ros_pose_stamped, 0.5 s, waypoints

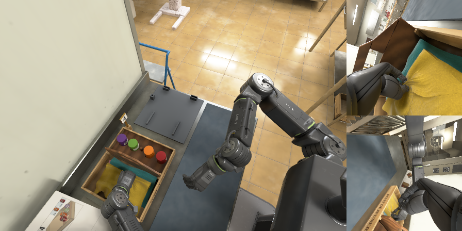R 429 99 192, 58 6 -81, -4 100 4, 0, tips 12 37 103, 18 44 105, 3 41 105, -10 42 103, -23 43 92. L 675 206 26, 34 2 -94, -16 99 -3, 0, tips 12 -38 102, 17 -49 105, 1 -45 103, -11 -44 102, -23 -46 92. Base. Camera 391 239 857, 29 -44 -85, -86 -51 -3
right_pose: {position: {x: 0.4290, y: 0.0988, z: 0.1924}, orientation: {x: -0.012, y: 0.951, z: 0.026, w: 0.307}}
right_gripper: {position: 0.0000}
right_thumb: {thumb_x: 0.0122, thumb_y: 0.0366, thumb_z: 0.1034}
right_index: {index_x: 0.0179, index_y: 0.0442, index_z: 0.1054}
right_middle: {middle_x: 0.0031, middle_y: 0.0412, middle_z: 0.1053}
right_ring: {ring_x: -0.0104, ring_y: 0.0419, ring_z: 0.1025}
right_little: {little_x: -0.0233, little_y: 0.0433, little_z: 0.0922}
left_pose: {position: {x: 0.6751, y: 0.2058, z: 0.0257}, orientation: {x: -0.080, y: 0.982, z: -0.002, w: 0.173}}
left_gripper: {position: 0.0000}
left_thumb: {thumb_x: 0.0125, thumb_y: -0.0382, thumb_z: 0.1019}
left_index: {index_x: 0.0173, index_y: -0.0492, index_z: 0.1047}
left_middle: {middle_x: 0.0007, middle_y: -0.0454, middle_z: 0.1033}
left_ring: {ring_x: -0.0107, ring_y: -0.0439, ring_z: 0.1020}
left_little: {little_x: -0.0233, little_y: -0.0459, little_z: 0.0920}
base: {forward: 0.0000, left: 0.0000, turn_left: 0.000}

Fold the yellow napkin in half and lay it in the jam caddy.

right_pose: {position: {x: 0.4286, y: 0.0986, z: 0.1926}, orientation: {x: -0.012, y: 0.951, z: 0.026, w: 0.307}}
right_gripper: {position: 0.0001}
right_thumb: {thumb_x: 0.0131, thumb_y: 0.0398, thumb_z: 0.1026}
right_index: {index_x: 0.0176, index_y: 0.0421, index_z: 0.1045}
right_middle: {middle_x: 0.0034, middle_y: 0.0399, middle_z: 0.1043}
right_little: {little_x: -0.0233, little_y: 0.0429, little_z: 0.0922}
left_pose: {position: {x: 0.6747, y: 0.2082, z: 0.0503}, orientation: {x: -0.080, y: 0.982, z: -0.002, w: 0.173}}
left_thumb: {thumb_x: 0.0215, thumb_y: -0.0786, thumb_z: 0.0674}
left_index: {index_x: 0.0163, index_y: -0.0205, index_z: 0.0893}
left_middle: {middle_x: 0.0037, middle_y: -0.0348, middle_z: 0.0980}
left_ring: {ring_x: -0.0107, ring_y: -0.0434, ring_z: 0.1024}
left_little: {little_x: -0.0233, little_y: -0.0446, little_z: 0.0920}
base: {forward: 0.0001, left: -0.0001, turn_left: 0.000}
